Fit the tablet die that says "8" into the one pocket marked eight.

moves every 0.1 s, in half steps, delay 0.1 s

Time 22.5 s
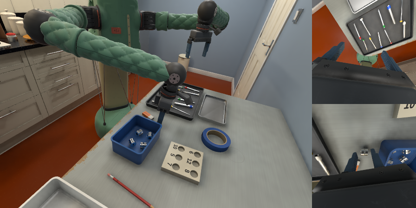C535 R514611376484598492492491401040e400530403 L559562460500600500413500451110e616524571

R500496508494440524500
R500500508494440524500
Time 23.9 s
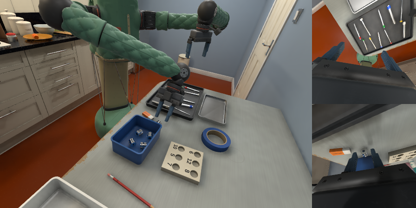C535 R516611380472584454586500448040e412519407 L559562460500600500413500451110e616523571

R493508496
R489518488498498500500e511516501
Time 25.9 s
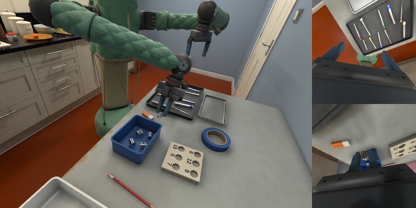C535 R516599375478594472575498434023e404518405 L559562460500600500413500451110e616523571

R530474437526540463500
R533486432525538461500
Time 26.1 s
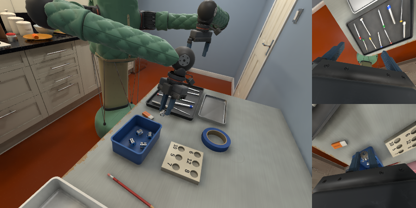C535 R519595369487598485564497423023e402522404 L559562460500600500413500451110e616524571

R532484430525540459500
R530486431522540457500
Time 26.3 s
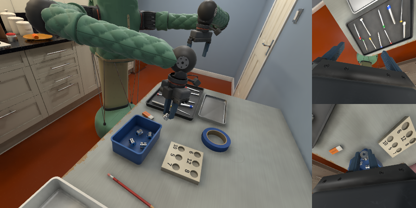C535 R523594362499600495552496415023e401527404 L559562460500600500413500451110e616524571

R530486431520540456500
R530490431516540455500
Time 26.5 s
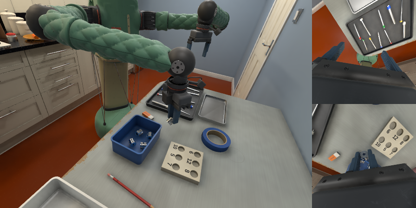C535 R526593355514599502538497408023e400531403 L559562460500600500413500451110e616523571

R530494431511538454500e500550498
R531496433505538453500
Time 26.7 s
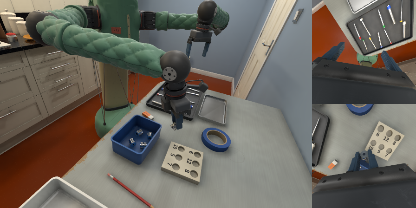C535 R529592347530595505524497403023e398536403 L559562460500600500413500451110e616523571

R529494433501540452500
R529496433500540451500
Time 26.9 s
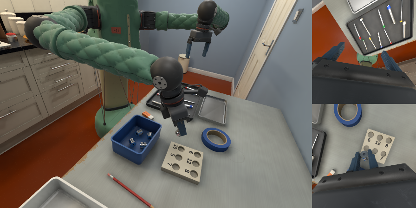C535 R532592342542591503514497401023e397537402 L559562460500600500413500451110e616523571

R529498433500540451500
R527512434499540453500
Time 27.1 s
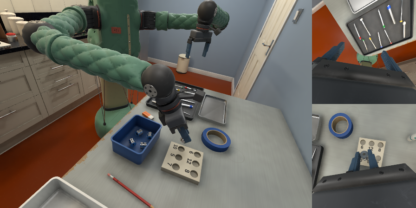C535 R536592333560580494495496400023e393544402 L559562460500600500413500451110e616523572

R527524436497540455500
R521540452495530464500
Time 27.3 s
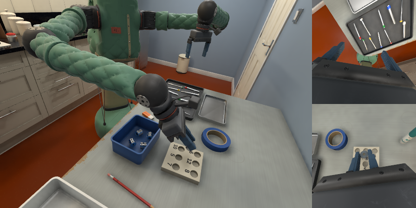C535 R539593325571569485480498402023e392550402 L559562460500600500413500451110e616523572

R517546467493522473500
R509542479494516483500
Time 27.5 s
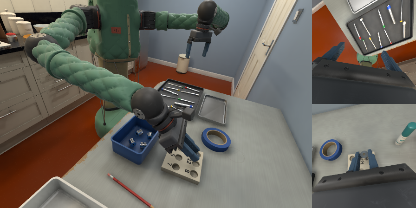C535 R541597321575562478472500404023e392553403 L559562460500600500413500451110e616523572

R505528488495510489500
R501514496
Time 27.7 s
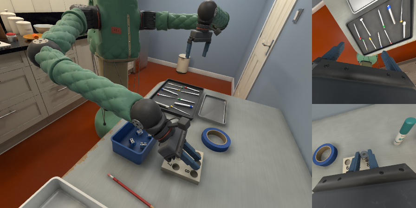C535 R542602318578557473467500406023e393557403 L559562460500600500413500451110e616523572

hold
R499496502
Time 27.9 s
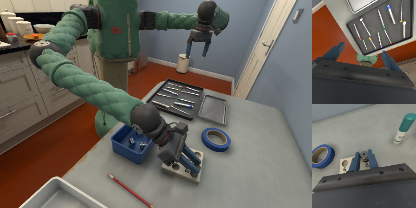C535 R542604317579554470465500406023e393559404 L559562460500600500413500451110e616523572

hold
R499498502
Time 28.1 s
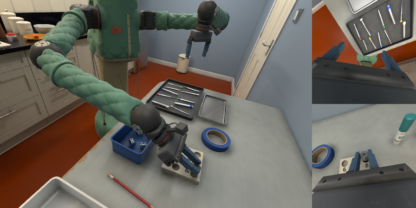C535 R543604317579554470465500406023e393559404 L559562460500600500413500451110e616523572

R497504503
R497510505
